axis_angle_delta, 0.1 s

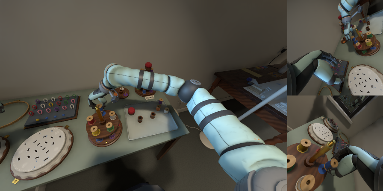R 541 45 137, 0 0 -100, 26 96 0, 19, tips 13 24 104, 20 57 105, 5 55 105. L 466 295 272, 0 -1 -100, -82 57 0, 39, tips 12 -13 104, 20 -65 105, 5 -65 105. Base. Head -20 31. Camera 212 -29 520, 64 -29 -71, -33 -94 9

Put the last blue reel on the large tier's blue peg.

right position: -0.1 -0.1 -0.3; rotation: 0.67 -0.15 0.73 0.3; gripper: 0.4; thumb: 0.2 1.6 -0.5; index: -0.1 -0.8 -0.2; middle: 0.0 -0.7 -0.3
left position: 0.0 0.0 0.0; gripper: 3.9; thumb: 0.0 0.0 0.0; index: 0.0 -0.1 0.0; middle: 0.0 0.0 0.0
base: 0.0 0.0 0.0
